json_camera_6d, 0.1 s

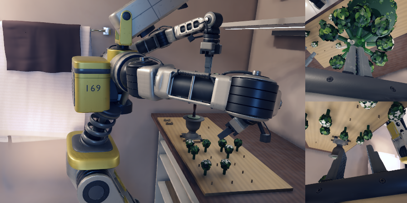R 257 109 916, -36 51 78, -71 38 -59, 42. L 234 -128 1103, -5 97 24, 50 -18 85, 4. Base. Camera 1255, 6 -97 -25
{"right": {"position": [0.257, 0.109, 0.916], "rotation": [0.600, 0.768, -0.225, -0.712, 0.384, -0.587], "gripper": 0.042}, "left": {"position": [0.234, -0.128, 1.103], "rotation": [-0.865, -0.166, 0.474, 0.499, -0.182, 0.847], "gripper": 0.004}, "base": [0.000, 0.000, 0.000]}

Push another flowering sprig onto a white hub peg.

{"right": {"position": [0.261, 0.138, 0.905], "rotation": [0.550, 0.763, -0.340, -0.739, 0.256, -0.623], "gripper": 0.042}, "left": {"position": [0.233, -0.129, 1.103], "rotation": [-0.867, -0.166, 0.471, 0.496, -0.182, 0.849], "gripper": 0.000}, "base": [0.000, 0.000, 0.000]}
